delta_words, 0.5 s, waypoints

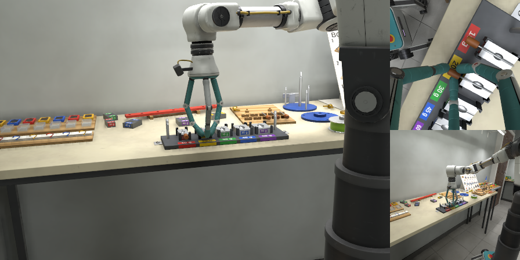R 20 306 1073, 2 100 -9, -16 9 98, 13, tips 0 -16 200, 9 3 200, -11 4 201. Base. Camera 342, -1 27 96, 100 3 0

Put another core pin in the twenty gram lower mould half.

R down 2 away 1 tipaway 0 open 5t500497500i502501500m498502500 B500500500
